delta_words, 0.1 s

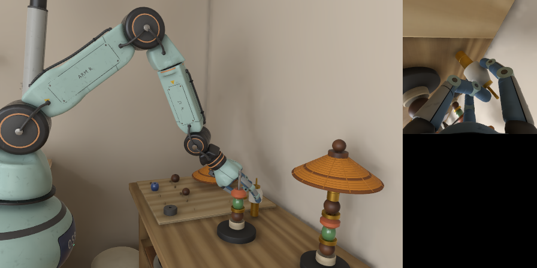R 168 374 922, 69 73 6, 72 -69 7, 44, tips 0 28 102, 28 15 152, -27 13 152. Base. Camera 1265, 1 19 98, 100 -3 0

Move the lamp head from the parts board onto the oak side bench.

R left 1 down 8 tipaway 0 close 15t500500500i493499499m507500499 B500500500
